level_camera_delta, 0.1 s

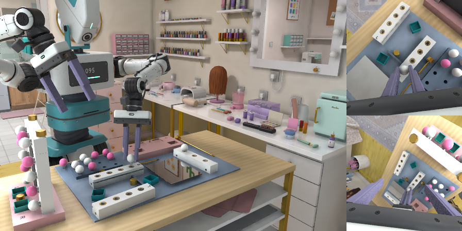R -285 196 853, 43 90 -4, -78 39 49, 128. L -150 428 990, -3 94 -34, -100 0 9, 27. Base. Camera 503, 0 27 96, 100 -1 0

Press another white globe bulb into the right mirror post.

R500500500500500500500 L500500500500500500473 B500500500
